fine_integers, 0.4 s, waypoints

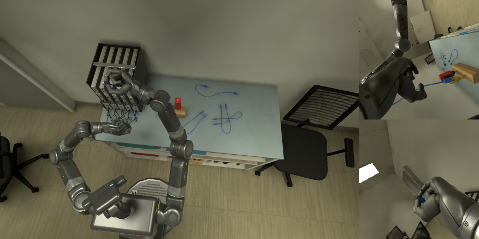R 509 82 718, -34 94 6, 88 30 36, 1, tips 19 35 106, 19 57 108, 6 45 63, -10 43 56, -22 42 51. L 488 82 353, 78 -51 -36, 54 84 0, 18, tips 17 -24 106, 17 -70 108, 7 -44 74, -10 -40 66, -21 -39 60. Base. Camera 153 -239 1354, 35 3 -93, 10 -99 1
50884,8236,71768,-6843,-15010,-12461,122,1934,3472,10573,1859,5664,10815,641,4523,6257,-1044,4259,5592,-2203,4212,5085,48813,8176,35286,5546,18826,-3816,1809,1746,-2404,10614,1728,-7036,10776,656,-4391,7420,-987,-4029,6629,-2105,-3869,5995,0,0,0

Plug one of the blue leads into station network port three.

50895,8152,71752,-6845,-15009,-12463,0,1980,3968,10371,1946,5261,10611,644,4543,6244,-1057,4220,5594,-2131,4135,5062,48835,8217,35273,5560,18826,-3810,1798,1737,-2436,10614,1728,-7049,10782,654,-4395,7416,-992,-4036,6627,-2079,-3862,6000,-1,-1,1
